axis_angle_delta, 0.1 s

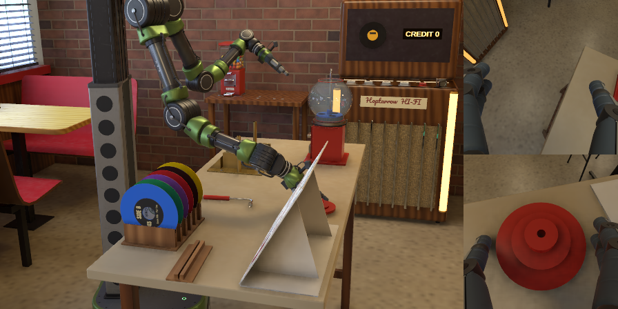R 647 -495 20, 64 -37 -67, -44 -89 8, 126, tips 0 -74 145, 12 73 147, -12 73 147. L 599 502 312, 74 10 -67, 14 -99 0, 126, tips 0 74 145, 12 -72 147, -12 -72 147. Base. Camera 420 -2177 690, -3 96 -28, 100 2 -2

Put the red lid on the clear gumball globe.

right position: 0.2 -0.1 -0.1; thumb: 0.0 0.0 0.0; index: 0.0 0.0 0.0; middle: 0.0 0.0 0.0
left position: 0.0 0.0 0.0; rotation: -1.00 0.00 0.03 0.1; thumb: 0.0 0.0 0.0; index: 0.0 0.0 0.0; middle: 0.0 0.0 0.0
base: 0.0 0.0 0.0
